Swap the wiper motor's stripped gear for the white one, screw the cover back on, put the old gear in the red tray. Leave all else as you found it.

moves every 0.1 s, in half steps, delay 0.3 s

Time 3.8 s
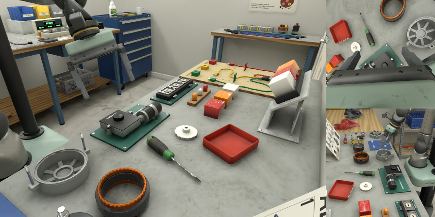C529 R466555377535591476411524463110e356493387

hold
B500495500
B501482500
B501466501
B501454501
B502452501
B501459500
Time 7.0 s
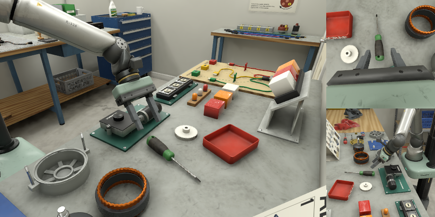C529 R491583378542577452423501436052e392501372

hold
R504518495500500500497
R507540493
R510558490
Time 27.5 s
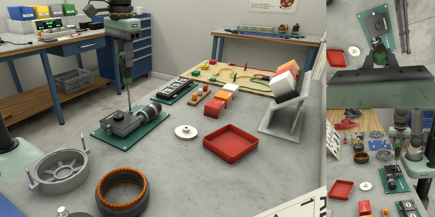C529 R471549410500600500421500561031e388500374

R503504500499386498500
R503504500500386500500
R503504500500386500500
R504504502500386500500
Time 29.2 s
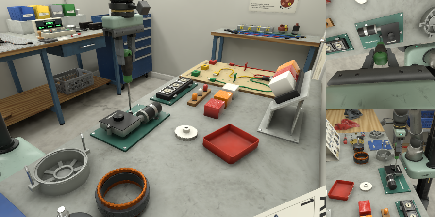C529 R472548410500600500429500430031e391501371

R497498500500612500500
R498500501500612500500
R497500502500612500500
R498500501500612500500
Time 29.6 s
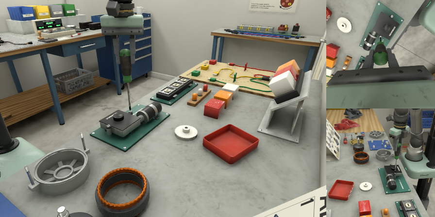C529 R471547410500600500400500507031e390501373

R498498501500612500500
R500500503500612500500
R500500503500612500500
R501500502500612500500
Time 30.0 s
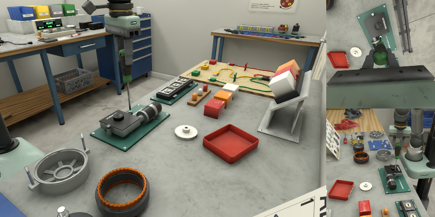C529 R471547410500600500440500580031e388500374

R502500503500612500500
R502500503500612500500
R501500502500612500500
R501500502500612500500
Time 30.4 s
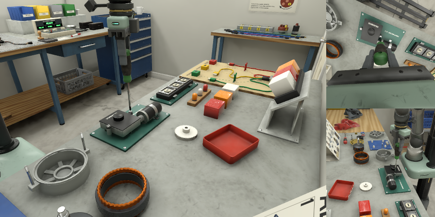C529 R471547410500600500522500598031e388500376

R501500502500612500500
R503500500500612500500e494500516
R503500498500612500500
R503502500499604498500
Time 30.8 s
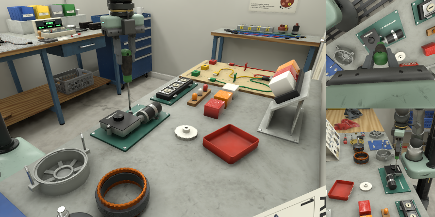C529 R471548411500600500588500548031e388500378

R502508499499564498500
R498512501500514500500
R499508498500456500500
R499504498500410500500
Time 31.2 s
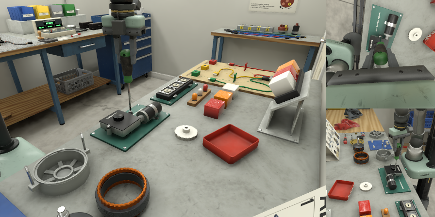C529 R472548411500600500596500472031e387501381

R498504501500390500500
R498504501500386500500
R499504498500386500500
R499504498500386500500
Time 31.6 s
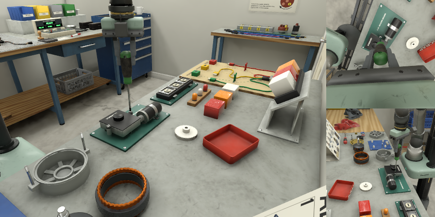C529 R471549411500600500599500512031e387500380

R499504498500386500500
R499504498500386500500
R500504497500386500500
R500504497500386500500
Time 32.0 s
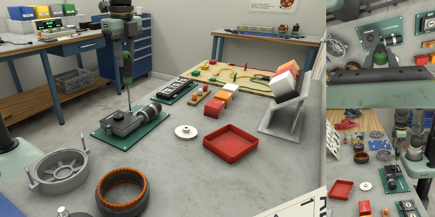C529 R471549411500600500556500583031e387500378

R500504497500384500500
R502504499500384500500
R502504499500386500500
R502504499500386500500
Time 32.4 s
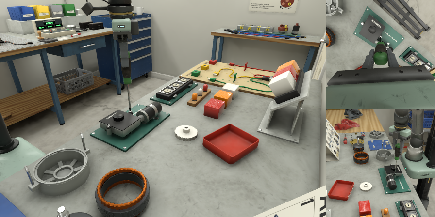C529 R471549410500600500474500597031e387500376

R502504499500386500500
R503504498500386500500
R504504499500386500500
R503504500500386500500
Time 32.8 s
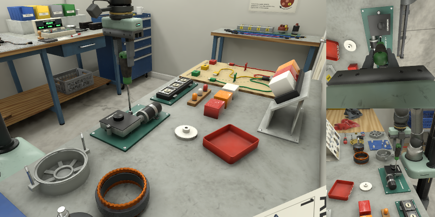C529 R471549410500600500410500543031e388500374

R503504500500384500500e503502498
R503504500500386500500
R504504502500386500500
R503504500500392500500
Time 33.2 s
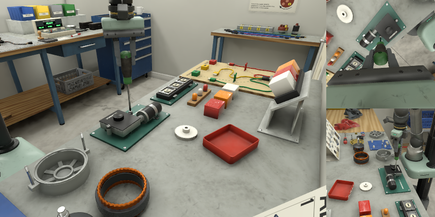C529 R471549410500600500408500460031e390500372

R501504502500432500500
R500504500
hold
R502504499500498500500
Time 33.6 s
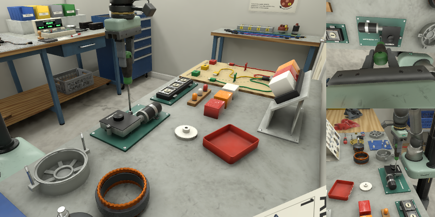C529 R472549410500600500463500407031e391501370

hold
hold
R500496500
R500490500500508500500
R499488498500546500500
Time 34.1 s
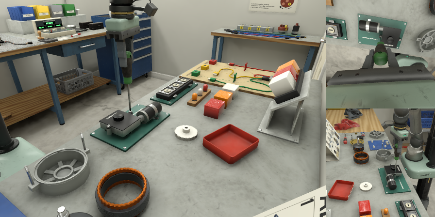C529 R472549410500600500468500405031e391501370

R499494498500588500500
R499500498500608500500
R497500500500612500500
R497500500500612500500
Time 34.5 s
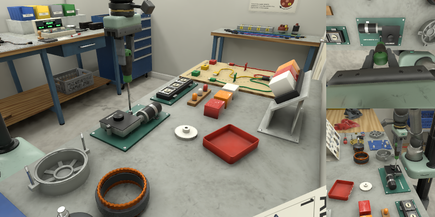C529 R472547410500600500445500416031e391501371

R497500500500612500500
R498500501500612500500
R498498501500612500500
R498498501500612500500
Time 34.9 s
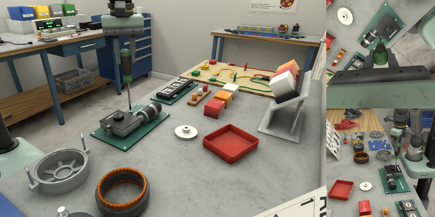C529 R471547410500600500401500486031e390500372

R498500501500612500500
R498500504500612500500
R498500504500612500500
R500500503500612500500
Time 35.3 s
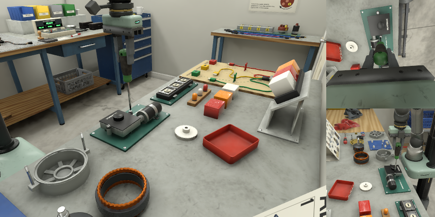C529 R471547410500600500425500566031e388500374

R501500502500612500500
R501500502500612500500
R501500502502612499500
R501500502502612499500
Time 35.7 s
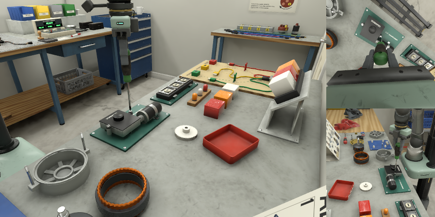C529 R471547410500600500500500600031e388500376

R501498502500612500500
R503500500500612500500
R503500500500612500500
R502500499500612500500
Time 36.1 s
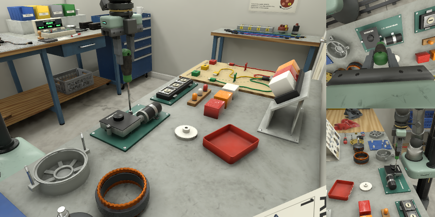C529 R471547411500600500576500565031e387500378

R502504499500604500500e496502515
R502508499500564500500
R501512502500514500500
R500508500500456500500
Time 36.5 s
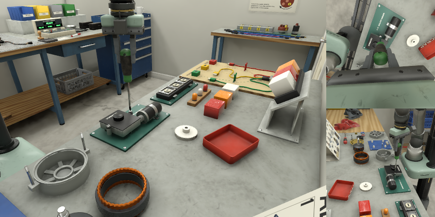C529 R472548411500600500599500486031e387500380

R497504500500410500500
R497504500500390500500
R499504498500386500500
R499504498498386501500
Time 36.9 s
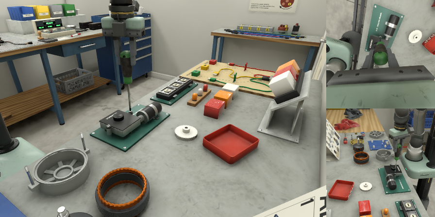C529 R472549411500600500600500492031e387501381

R499504498500386500500
R499504498500386500500
R499504498500386500500
R499504498499384498500
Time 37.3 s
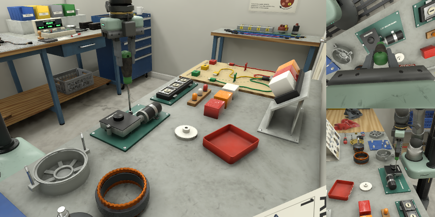C529 R471549411500600500572500569031e387500379

R500504497500384500500
R502504499498386501500
R502504499500386500500
R500504497500386500500
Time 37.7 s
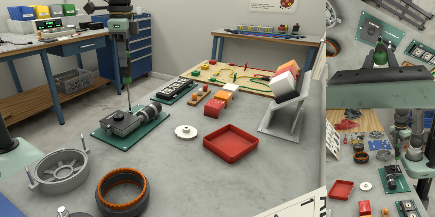C529 R470549410500600500494500600031e387500376

R503504498500386500500
R503504498500386500500
R503504498500386500500
R503504500500386500500
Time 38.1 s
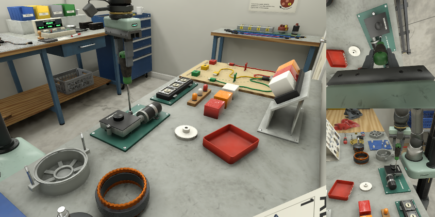C529 R471549410500600500421500562031e388500374

R503504500499384498500e503500498
R503504500500384500500
R503504500500386500500
R503504500500386500500
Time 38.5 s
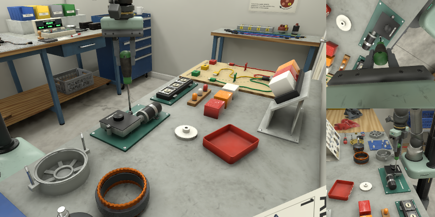C529 R471549410500600500402500481031e390501372

R501504502500394500500
R503504500500432500500
hold
hold
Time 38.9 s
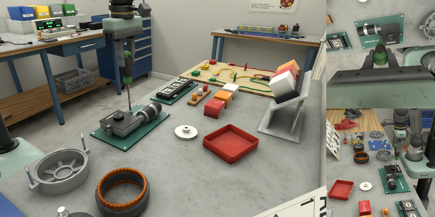C529 R472549410500600500450500414031e391501371

hold
R500496500
R500490500500506500500
R500488500500546500500
R499494498500590500500
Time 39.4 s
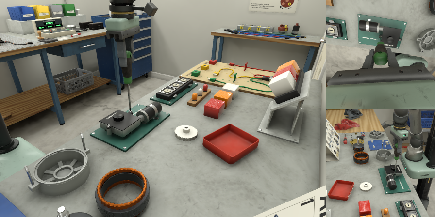C529 R472549410500600500467500406031e392501370

R499500498500608500500
R497500500500610500500
R497500500500612500500
R497498500498612501500
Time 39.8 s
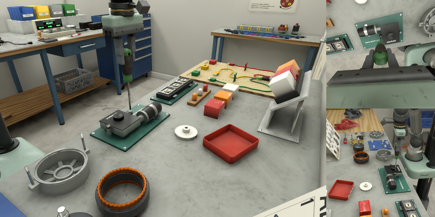C529 R472547410500600500429500430031e391501371

R497498500500612500500
R498500501500612500500
R497500502500612500500
R500500503500612500500
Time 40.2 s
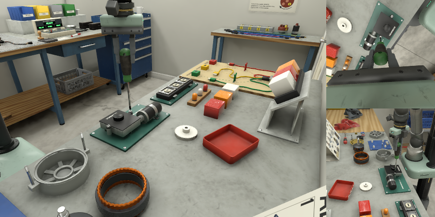C529 R471547410500600500400500507031e390501373

R498498501500612500500
R500500503500612500500
R500500503500612500500
R500500503500612500500
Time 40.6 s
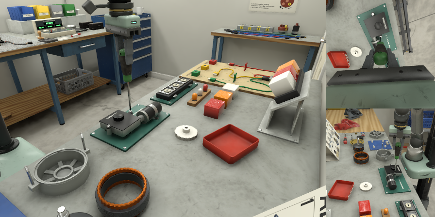C529 R471547410500600500440500580031e388500375

R501500502500612500500
R501500502500612500500
R501500502500612500500
R501500502502612499500
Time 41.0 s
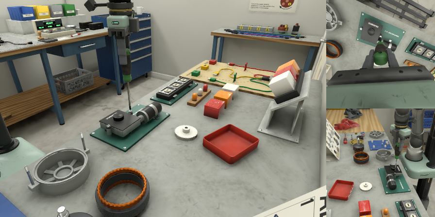C529 R471547411500600500522500598031e388500377

R503500500502612499500
R503498500500612500500e497500517
R504500499500612500500
R503504500500604500500
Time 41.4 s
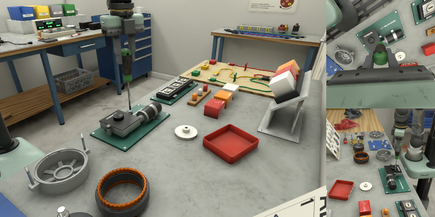C529 R471547411500600500588500548031e387500378

R500510497500564500500
R500512500500522500500
R500506500
R500504500
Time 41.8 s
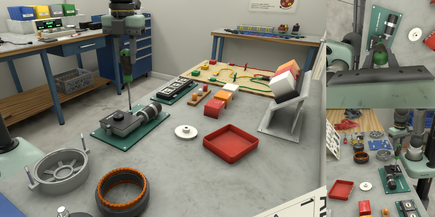C529 R472548411500600500596500472031e387500381

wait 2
R500504500500452500500
R498504501500404500500
R498504501500386500500
R498504501498384501500
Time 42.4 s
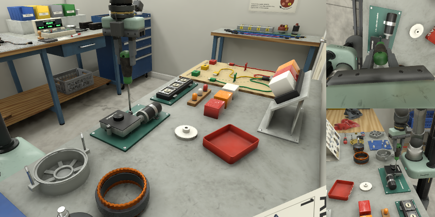C529 R472549411500600500595500468031e386500381

R499504498500384500500
R499504498500384500500
R499504498500384500500
R499504498500384500500
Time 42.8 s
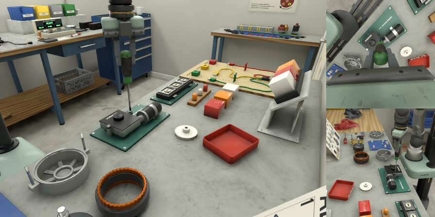C529 R471549411500600500590500544031e387500379

R500504497500384500500
R500504497500384500500
R500504497500384500500
R500504497499384498500
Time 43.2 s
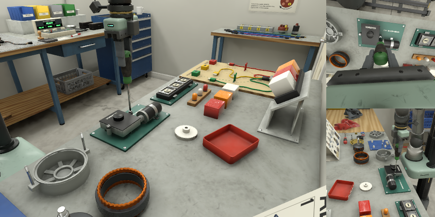C529 R471549411500600500525500597031e387500377

R502504499499384498500
R503504498500384500500
R504504499500384500500
R504504499500384500500
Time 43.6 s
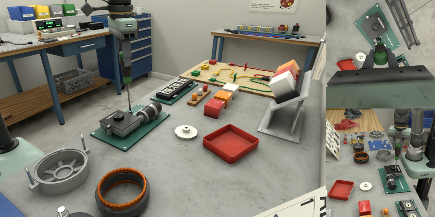C529 R471549410500600500442500582031e388500375

R503504500500384500500
R503504500500384500500e503502498
R503504500499384498500
R503504500500384500500
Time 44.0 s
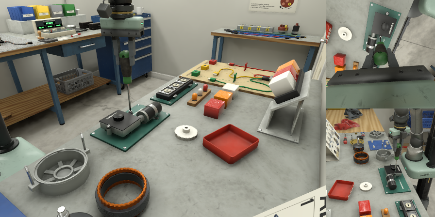C529 R471549410500600500400500509031e389500372

R503504500500384500500
R503504500500384500500
R501504502500386500500
R501504502500392500500
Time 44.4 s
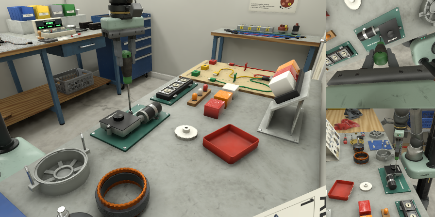C529 R472549410500600500429500430031e391501371

R501504502500432500500
hold
R502504499500494500500
hold
